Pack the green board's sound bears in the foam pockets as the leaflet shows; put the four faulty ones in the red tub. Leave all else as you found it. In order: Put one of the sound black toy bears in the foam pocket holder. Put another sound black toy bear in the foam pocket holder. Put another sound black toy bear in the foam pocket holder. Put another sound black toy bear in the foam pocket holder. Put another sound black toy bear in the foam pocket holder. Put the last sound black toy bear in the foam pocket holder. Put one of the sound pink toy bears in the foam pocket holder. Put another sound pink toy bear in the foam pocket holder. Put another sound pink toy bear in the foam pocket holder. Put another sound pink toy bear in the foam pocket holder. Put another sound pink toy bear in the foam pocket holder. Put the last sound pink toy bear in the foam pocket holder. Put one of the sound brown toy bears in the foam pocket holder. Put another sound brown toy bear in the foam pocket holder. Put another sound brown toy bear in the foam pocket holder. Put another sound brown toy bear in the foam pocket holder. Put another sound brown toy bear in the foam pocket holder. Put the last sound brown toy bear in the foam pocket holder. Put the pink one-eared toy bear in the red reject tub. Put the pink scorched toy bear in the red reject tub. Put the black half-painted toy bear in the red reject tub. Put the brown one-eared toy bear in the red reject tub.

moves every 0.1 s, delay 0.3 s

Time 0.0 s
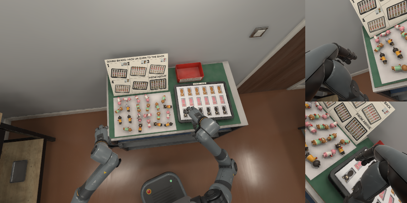C569 R558760319500600499461501592096t517487622i529606624m506607625r482607621e611774248 L434742288499600500540501408096t517513622i529394623m506393625r482393621e403737195

hold
R500498500 L500498500
R500494500e500494500 L500494500e500494500
R500488500e500487499 L500488500e500487500
R500482499e500481499 L500482499e500481499
R500477499e500478501 L500477499e500478500
R500472500e499476504 L500472500e500476502
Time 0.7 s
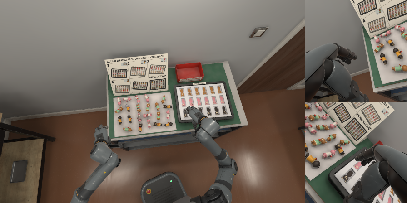C569 R558758319500600499461501592096t517487622i529606624m506607625r482607621e611771248 L434739289499600500540501408096t517513622i529394623m506393625r482393621e403734196

R500475500e499477503 L500474500e500477502
R500479500e500479500 L501479500e500480501
R500480500e500479499 L500480500e500480500
R500477500e500478500 L500477500e500478500
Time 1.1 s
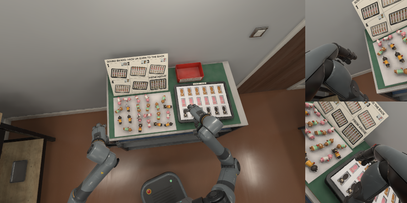C569 R558747319500600499461501592096t517487622i529606623m506607625r482607621e611762249 L434728288499600500540501408096t517513622i529394623m506393625r482393621e403725196

R500477499e500478501 L500477500e500477500
R500479500e500479500 L500480500e500479500
R500480500e500480499 L500480500e500480499
R500479500e500479500 L500478500e500479500
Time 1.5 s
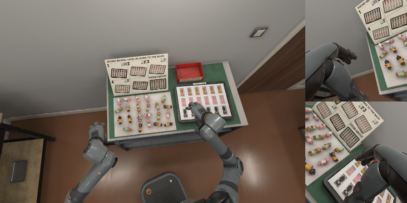C569 R558738319500600499461501592096t517487622i529606623m506607625r482607621e611752249 L434719288499600500540501408096t517513622i529394623m506393625r482393621e403715196

R500479500e500479500 L500479499e500479500
R500479500e500479500 L500479499e500479500
R500480499e500479499 L500480500e500479500
R500479499e500479500 L500479500e500479500
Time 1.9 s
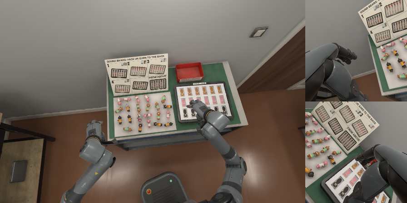C569 R558729319500600499461501592096t517487622i529606624m506607625r482607621e611743249 L434710288499600500540501408096t517513622i529394623m506393625r482393621e403707196

R500479500e500480500 L500480500e500480500
R500483500e501481498 L500483500e500481499
R500490500e501486495 L501490500e500486498
hold
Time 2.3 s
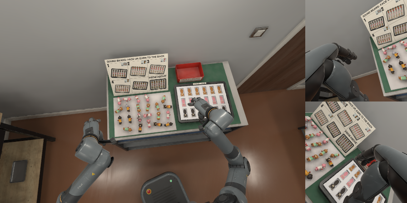C569 R558720319500600499461501592096t517487622i529606623m506607625r482607621e611734249 L434701288499600500540501408096t517513622i529394623m506393625r482393621e403698196

hold
L499500500
hold
hold
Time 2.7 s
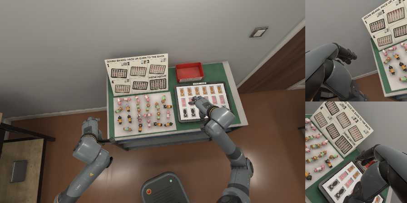C569 R558717318500600499461501592096t517487622i529606623m506607625r482607621e611731248 L434699288499600500539501408096t517513622i529394623m506393625r482393621e403694195

hold
Rm500492500r500498500
Rm500470495r502475501
Rm500447475r505446485
Ri500499500m500449455r504442459
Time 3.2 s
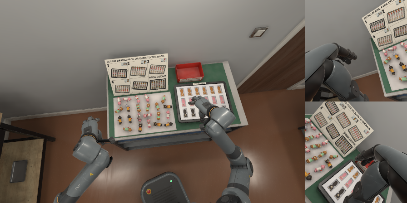C569 R558717319500600499461501592096t517487622i529606623m506607625r482607621e611731248 L434699288499600500540501408096t517513622i529394623m506393625r482393621e403694195

Rm500471458r502463447
Rr500487466
Rr500498488
Rr500500495
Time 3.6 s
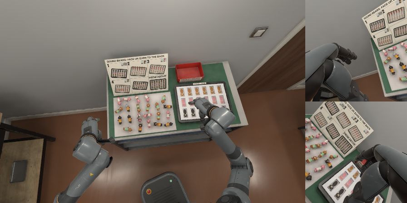C569 R558717319500600499461501592073t517487622i529605624m506547590r487545593e611731248 L434699288499600500540501408096t517513622i529394623m506393625r482393621e403694195

R500501499500499500500t500503501i499492501 L500501499
R500505494500497500500t500508502i499486502 L500506494
R500510489500493500500t500512502i499485501 L499512486500501500500
R499512487500488500500t500510501i499487500 L498522474500505500500
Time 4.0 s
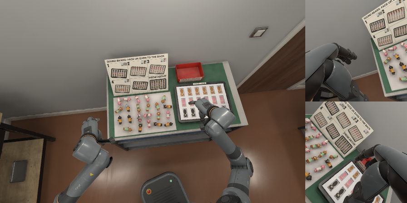C569 R558717319500600499461501592071t517487622i529604624m506544575r487540568e611731248 L434699288499600500540501408096t517513622i529394623m506393625r482393621e403694195

R499511487500485500500t500511500i499489500 L497531465500509500500
R499511487500483500500t500509500i499488500 L496537460500512499500
R499511488500483500500t500510500i499488500 L495539458500514499500
R499511489500483500500t500510500i499489500 L496540457499514500500
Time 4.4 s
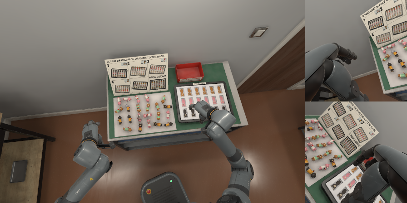C569 R558722315500600499449501586049t517500624i527586625m506544575r487540567e613734242 L433706281499600501535501406096t517513622i529394623m506393625r482393621e400699183

R500510490500484500500t500509500i500494500 L498537461499513500500
R500508493500489500500t500508500i500496500 L499526473499510499500
R500504496500494501500t500508500 L499515484499506499500
R500503498500496500500t500499499i500498499 L498511490499503500500
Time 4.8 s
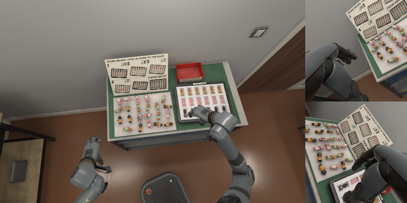C569 R558726310501600500429501571029t517512624i526572625m506544575r487540567e614736237 L431723263499600501515501401096t517513622i529394623m506393625r482393621e400701156

R500503498500496500500t500509498i499488497m500500498r500500499 L498510492500503500500
R500503498500496500500t500503500i500501500m500500499r500501500 L499509491500503500500
R500502497500497500500t500504500r500500501 L500508491500504500500e511529494
R500502497500497500500t501509499i500496499m500500499r500500499 L500508491500504500500e525564502
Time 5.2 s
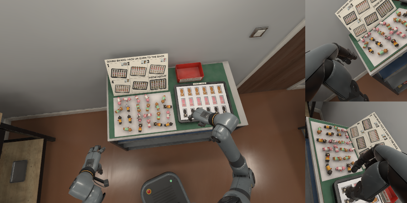C569 R558728308500600500422500563022t517518624i525568624m506544575r487540567e614736236 L431730256500600500507500400096t517513622i529394623m506393625r482393621e402701147

R500502497500496500500t500501500i500502500m500500501r500499500 L499509491500503500500e542584511
R500503498500495500500 L498509491500503501500e558586521
R500504497500494500500r500500501 L499510490499503501500e572579529
R500505496500494500500i500502501 L500511489499502501500e575561532
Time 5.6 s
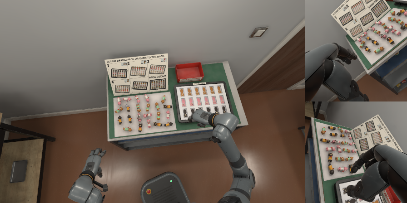C569 R558729306500600500419500559011t518527623i525564624m506544574r487540566e614737235 L431733252500600501501501400096t517513622i529394623m506393625r482393621e412724147

R500505495500494500500 L500512488499502501500e572543530
R500505494500493500500 L499512487499503501500e564529527
R500506493500493500500 L499512487e556518524
R499508491499494500500 L499511488499501500500e551511522
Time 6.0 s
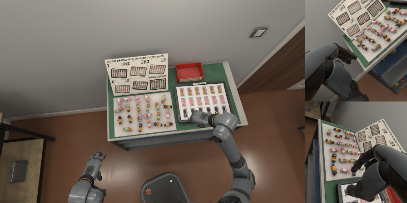C569 R557731305500600500414500552017t517524623i526569625m506544575r487540567e615737233 L430738248500600501497501400096t517513622i529394623m506393625r482393621e443750158

R499508492499495500500 L500509491499501500500e539505519
R500505496 Le520501510
L500501499
hold
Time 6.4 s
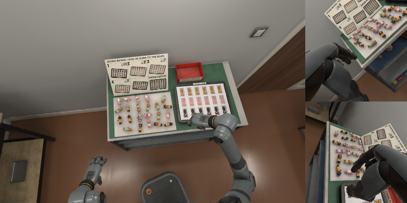C569 R557734302500600500410500543017t517524623i526569625m506544575r487540567e615738231 L429743242501600501495501400096t517513622i529394623m506393625r482393621e465756167

hold
hold
hold
B507500500
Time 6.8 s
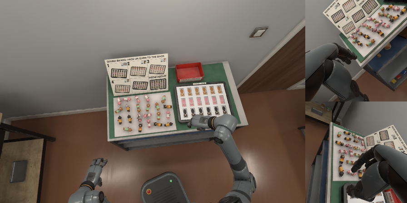C569 R557735301500600500409500542017t517524623i526569625m506544575r487540567e615738230 L430744242500600500494500400096t517513622i529394623m506393625r482393621e466756167

B519500500
B533500499
B545500499
B554500499
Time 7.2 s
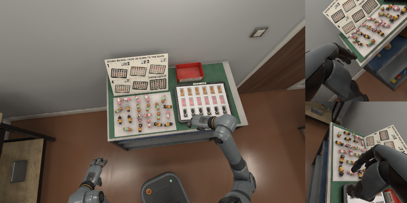C569 R557734302500600500409500542017t517524623i526569625m506544575r487540567e614738234 L429743242500600501494501400096t517513622i529394623m506393625r482393621e464756171

B560500499
R500500500 B562500499
B559500499
B553500499
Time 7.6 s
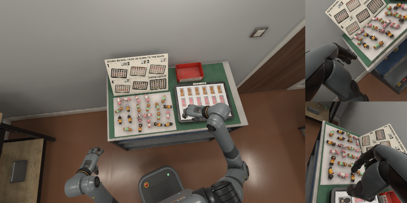C569 R549735322500600500409500542017t517524623i526569625m506544575r487540567e605738254 L421744262500600500494500400096t517513622i529394623m506393625r482393621e456756191

B544500499
B532500500
B517500500
hold
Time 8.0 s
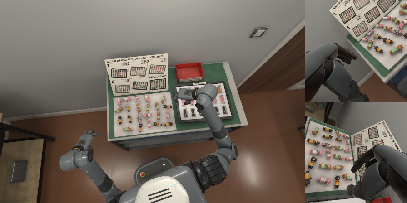C569 R539735344500600499409501542017t517524623i526569625m506544575r487540567e596738274 L411744285500600500494500400096t517513622i529394623m506393625r482393621e447756212

hold
hold
hold
L499501503
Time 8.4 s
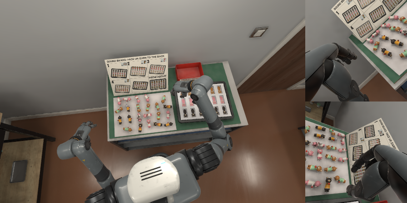C569 R537735350500600499409501543017t517524623i526569625m506544575r487540567e595738278 L409744291500600500494500400096t517513622i529394623m506393625r482393621e445756216

R499501502500500500500
hold
hold
hold
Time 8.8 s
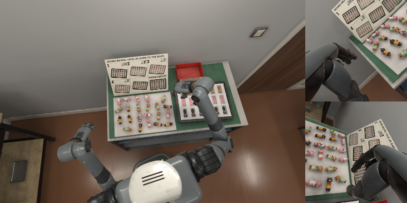C569 R537735350500600500410500543017t517524623i526569625m506544575r487540567e595738278 L409744291500600500494500400096t517513622i529394623m506393625r482393621e445756216

hold
R492507496
R482514490
R470523482500499500500
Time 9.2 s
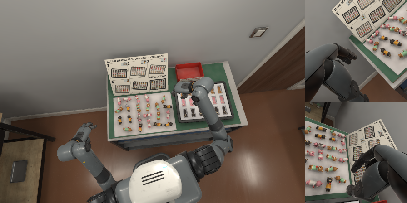C569 R537735349500600500409500543017t517524623i526569625m506544575r487540567e595738278 L409744290500600500494500400096t517513622i529394623m506393625r482393621e445756216

R460531475
R453537471500498500500
R451538471500498500500
R451538471500498501500e487512484
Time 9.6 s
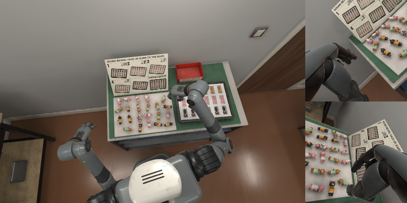C569 R528743344500600500409500542017t517524623i526569625m506544575r487540567e593741273 L409744290500600500494500400096t517513622i529394623m506393625r482393621e445756216

R451539470500498501500e484513485
R451539470501497501500e482512488
R452538471501497501500
R455536473
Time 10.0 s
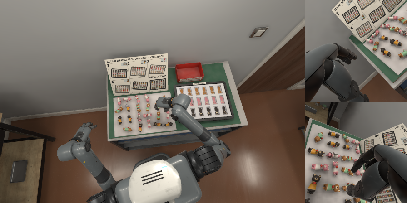C569 R507759331500600499408501539017t517524623i526569625m506544575r487540567e588746267 L409744290500600500494500400096t517513622i529394623m506393625r482393621e445756216

R459532476500499500500
R470524482
R481515488
R491508494
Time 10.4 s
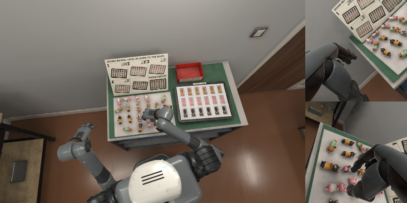C569 R487775319500600500407500536017t517524623i526569625m506544575r487540567e580750264 L409744290500600500494500400096t517513622i529394623m506393625r482393621e445756216

hold
hold
hold
hold
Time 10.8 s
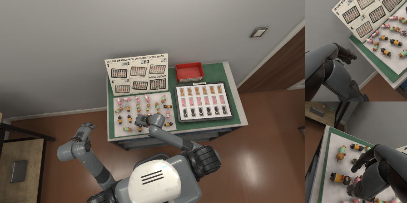C569 R480781315501600500407501536017t517524623i526569625m506544575r487540567e577752263 L409744290500600500494500400096t517513622i529394623m506393625r482393621e445756216

hold
R495506495
R490512491500499500500
R489516490
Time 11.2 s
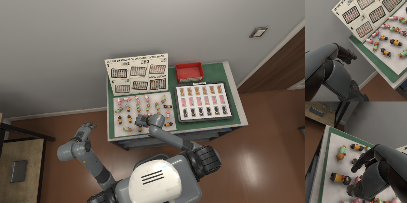C569 R480781315500600500407500536017t517524623i526569625m506544575r487540567e577752262 L409744290500600500494500400096t517513622i529394623m506393625r482393621e445756216

R491518492
R495520495
R498520498t500503500i500496500
R500515500t500505500i500494500
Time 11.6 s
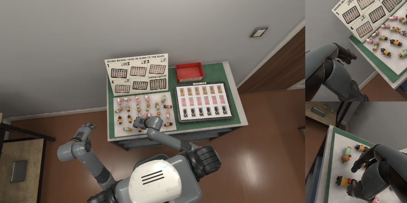C569 R476787311500600500406501535017t517524623i526569625m506544575r487540567e575752261 L409744290500600500494500400096t517513622i529394623m506393625r482393621e445756216

R500510500i500494500
R500506500t500504500i500494500
Rt500499500
Rt500503499i499496498m500500499r500500499
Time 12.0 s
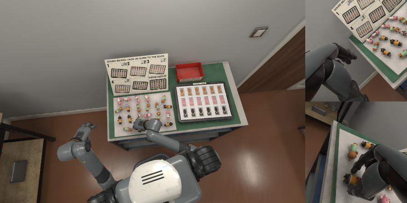C569 R476794311500600500406501535010t517527623i525564625m506544575r487540567e575752260 L409744290500600500494500400096t517513622i529394623m506393625r482393621e445756216

Rt501507498i500493497m500500497r500500497
R500498500t501510498i499491497
R500489500m500500497r500500497
R502477500t501510498i499491497m500500497r500500497
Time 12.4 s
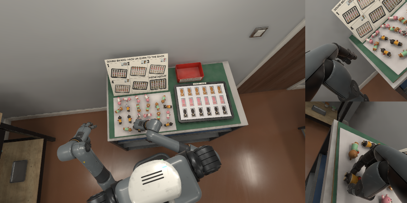C569 R475795311500600500406500535009t517528623i525562625m506544574r487540566e575752259 L409744290500600500494500400096t517513622i529394623m506393625r482393621e445756216

R512464503500502500500t502510498i499490497m500500497r500500497e505498499
R525458506500505500500m500500497r500500497e512496494
R543470509500512500500e522493481
R555487512500520500500m500500497r500500497
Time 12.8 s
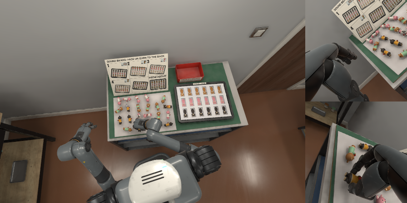C569 R477786311500600500407500536008t516529623i525561625m506544570r487540562e576752260 L409744290500600500494500400096t517513622i529394623m506393625r482393621e445756216

R556496512500525500500
R550498511500527499500m500500497r500501498
R544499510500528499500
R541499510500529499500
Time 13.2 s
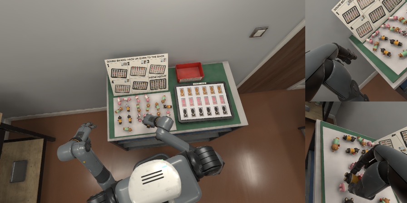C569 R498777316499600500419499559008t516529623i525562625m506544566r487540559e585748247 L410744290500600500494500400096t517513622i529394623m506393625r482393621e445756216

R541499510500529499500t503510498m500501498r500501499
R542499509500528499500
R542499509500528500500
R541499509500529500500
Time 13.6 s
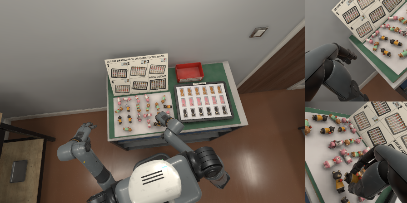C569 R516776320500600500450500586008t516529623i525562625m506544564r487541557e584745232 L409744290500600500494500400096t517513622i529394623m506393625r482393621e445756216

R541499509500529499500e485498483
R541500509500528499500e495498492
R541500509500528499500e499499498
R541500509500528499500e502501503
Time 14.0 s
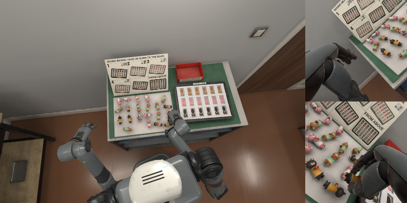C569 R533776323499600500489500599008t516529623i525562625m506545563r487542557e579743222 L409744290500600500494500400096t517513622i529394623m506393625r482393621e445756216

R541499509500529499500e502503507
R541499510500529499500e503504510
R541498510500528499500e497506511
R541499509500528499500e498507514
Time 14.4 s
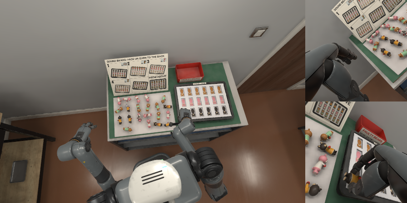C569 R551775327499600500530500595008t516529623i525562625m506545563r487542557e579743223 L409744290500600500494500400096t517513622i529394623m506393625r482393621e445756216

R540499509500528500500e501507517
R541499509500528500500e497509520
R541498509499528499500e490512522
R541498509499528499500e481514524
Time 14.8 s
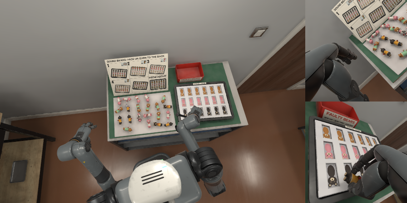C569 R568775331499600500566500575008t516529623i525562625m506545563r487542557e579746228 L409744290500600500494500400096t517513622i529394623m506393625r482393621e445756216

R540499510500528499500e480513527
R540499509500528499500e486511530
R541499509500528499500e493508533
R543499510500528500500e497506536
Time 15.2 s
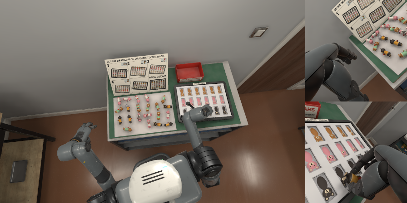C569 R586774335499600500591501542008t516529623i525562625m506545563r487542557e573751238 L409744290500600500494500400096t517513622i529394623m506393625r482393621e445756216

R549499511499527500500e503502539
R555498512499525499500e509498540
R556500513500519499500e514495534
R552503512500512499500e516493526
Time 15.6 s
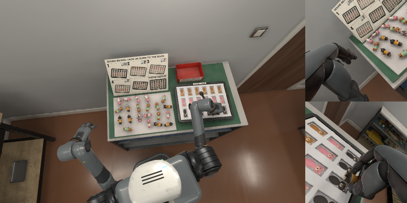C569 R604773339499600500600501502008t516529623i525562625m506545563r487542557e571754253 L409744290500600500494500400096t517513622i529394623m506393625r482393621e445756216

R539507508500506499500e513494515
R524509504
R510506502
hold
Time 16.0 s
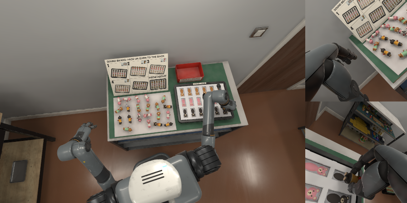C569 R625775344499600499598501481008t516529623i525562625m506545563r487542557e577751265 L410744290500600500494500400096t517513622i529394623m506393625r482393621e445756216

hold
R500500500
R500502500
R500509501
